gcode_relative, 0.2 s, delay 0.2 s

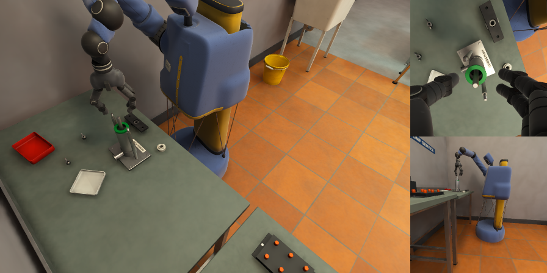R 535 206 1061, -2 -1 -100, -94 35 1, 67, tips 0 -46 177, 15 44 178, -15 44 178. Base. Camera 705 942 1697, -42 -50 -76, -79 61 4

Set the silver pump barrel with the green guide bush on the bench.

G91 G1 X2.6 Y2.0 Z-31.7 A0.1 B0.0 C-0.6 S67.7
